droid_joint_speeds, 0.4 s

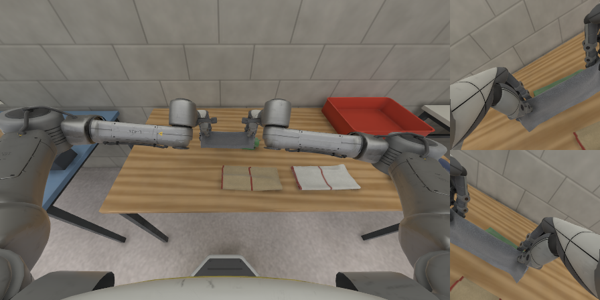R joints 58 51 -66 124 30 -78 88, 634 -103 194, 11 14 -98, 99 1 11, 3, tips 16 38 135, 27 56 136, 5 59 136, -11 49 130. L joints 69 52 -80 123 32 -73 98, 635 80 193, 10 -14 -98, -99 2 -10, 5, tips 17 -39 135, 25 -60 136, 6 -60 135, -11 -55 130. Torso joints 748. Base. Head 0 49. Camera 134 2 644, 66 0 -75, 0 -100 0

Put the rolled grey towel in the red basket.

[0.00, 0.00, 0.00, 0.00, 0.00, 0.00, 0.00, 1.00, 0.000, 0.000, 0.000, 0.000, 0.000, 0.000, 0.000, 0.000, 0.000, 0.000, 0.000, 0.000, 0.00, 0.00, 0.00, 0.00, 0.00, 0.00, 0.00, 1.00, 0.000, 0.000, 0.000, 0.000, 0.000, 0.000, 0.000, 0.000, 0.000, 0.000, 0.000, 0.000, 0.000, 0.011, -0.297, -0.004, 0.00, 0.00]
